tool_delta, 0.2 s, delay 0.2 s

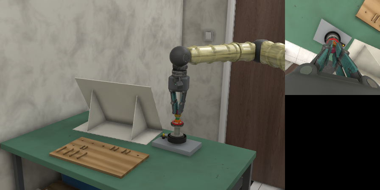R 156 435 1349, 0 100 0, -93 0 36, 12. Base. Camera 614, 0 27 96, 100 0 0

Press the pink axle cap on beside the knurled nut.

R500500500500500500514 B500500500
